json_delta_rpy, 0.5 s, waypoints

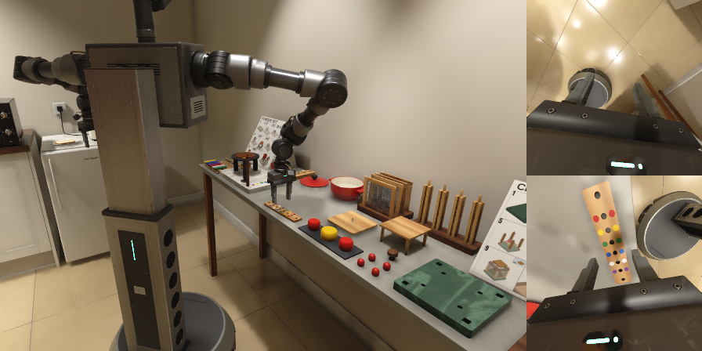R 184 -455 59, -1 -1 -100, -73 68 0, 60. L 341 559 193, 0 0 -100, 96 -28 0, 68. Base. Camera -1002 -681 587, 91 23 -33, 25 -97 0

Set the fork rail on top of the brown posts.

{"right": {"position": {"x": -4.2, "y": -5.1, "z": -10.1}, "rotation": {"roll": 0.0, "pitch": 0.0, "yaw": 2.5}}, "left": {"position": {"x": -0.3, "y": 0.6, "z": -0.5}, "rotation": {"roll": 0.0, "pitch": 0.1, "yaw": -0.1}}}
